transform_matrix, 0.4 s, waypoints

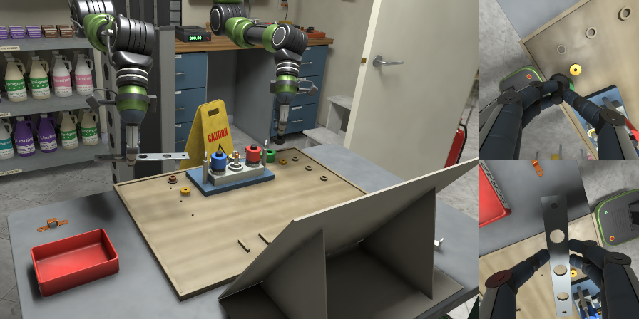R 613 -265 139, -7 -6 -100, -96 27 6, 22, tips 0 -20 145, 12 19 146, -12 19 146. L 552 177 107, -4 3 -100, 83 -56 -5, 7, tips 0 13 145, 12 -10 146, -12 -13 146. Base. Camera 1354 -480 523, -74 49 -45, 52 85 7
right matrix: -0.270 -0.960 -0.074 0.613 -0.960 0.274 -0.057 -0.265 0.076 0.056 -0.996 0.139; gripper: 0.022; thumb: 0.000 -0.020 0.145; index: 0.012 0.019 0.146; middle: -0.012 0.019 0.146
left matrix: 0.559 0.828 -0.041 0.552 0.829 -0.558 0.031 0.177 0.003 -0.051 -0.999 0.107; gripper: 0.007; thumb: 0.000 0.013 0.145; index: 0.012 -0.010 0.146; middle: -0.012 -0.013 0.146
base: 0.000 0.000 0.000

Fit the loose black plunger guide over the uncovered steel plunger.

right matrix: -0.270 -0.960 -0.074 0.613 -0.960 0.274 -0.056 -0.265 0.074 0.056 -0.996 0.139; gripper: 0.007; thumb: 0.000 0.001 0.136; index: 0.012 0.002 0.140; middle: -0.012 -0.001 0.138
left matrix: 0.559 0.828 -0.044 0.582 0.829 -0.558 0.031 0.088 0.001 -0.054 -0.999 0.164; gripper: 0.000; thumb: 0.000 0.007 0.143; index: 0.012 -0.005 0.145; middle: -0.012 -0.008 0.144
